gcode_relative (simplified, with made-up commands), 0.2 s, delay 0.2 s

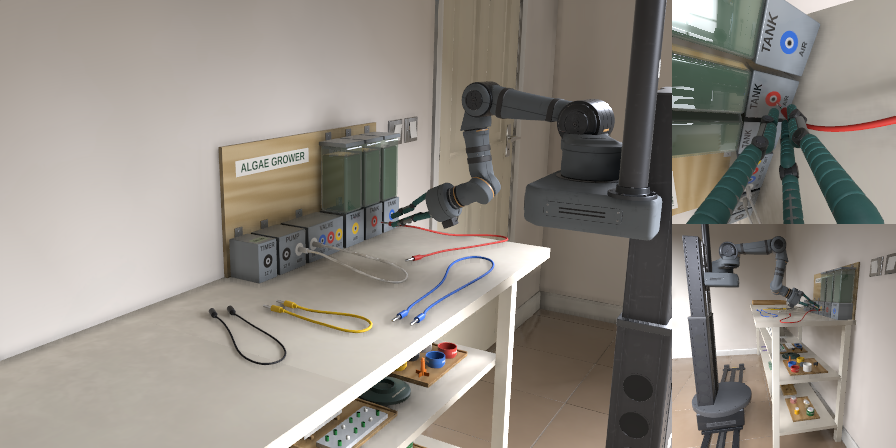R 659 -192 922, 90 -1 -43, -22 -86 -45, 16. Base. Camera -341 1592 1414, 55 -80 -24, -83 -56 -1

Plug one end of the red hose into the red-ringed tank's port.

G91 G1 X9.3 Y-0.4 Z0.4 A0.0 B0.0 C0.0 S0.0
